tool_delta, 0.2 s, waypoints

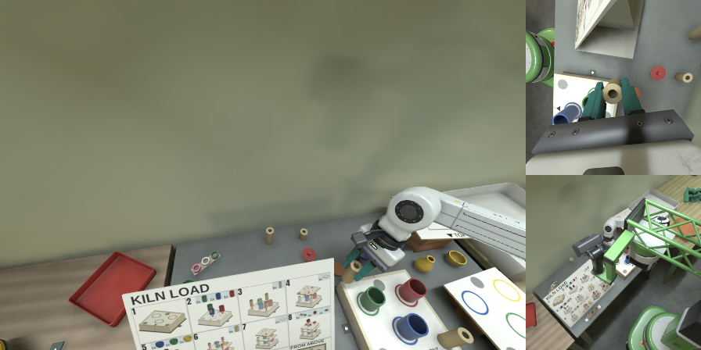R 239 524 217, -30 94 -16, -47 -1 88, 29. Base. Camera 1482, 0 67 75, 100 0 0

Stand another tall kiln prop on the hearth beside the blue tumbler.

R498446492501500500494 B500500500
